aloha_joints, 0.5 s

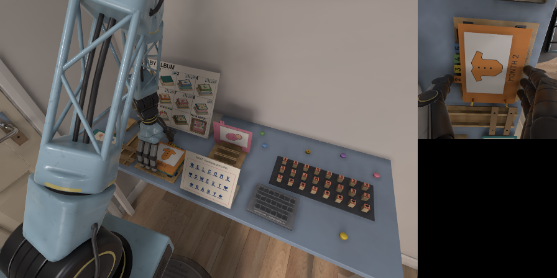R joints 11 38 33 129 -48 28 -113, 527 147 840, -2 -2 -100, -100 9 2, 146, tips 0 -85 176, 30 84 178, 0 84 178, -30 84 178. Torso joints 506. Base. Camera 51 -281 1540, 63 26 -73, 34 -94 -4
[0.188, 0.666, 0.582, 2.243, -0.840, 0.490, -1.974, 0.96, 0.000, -0.085, 0.176, 0.030, 0.084, 0.178, 0.000, 0.084, 0.178, -0.030, 0.084, 0.178, 0.506, 0.000, 0.000, 0.000]

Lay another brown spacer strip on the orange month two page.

[0.261, 0.588, 0.670, 2.262, -0.761, 0.538, -2.038, 1.00, 0.000, -0.091, 0.176, 0.030, 0.089, 0.178, 0.000, 0.089, 0.178, -0.030, 0.089, 0.178, 0.506, 0.000, 0.000, 0.000]
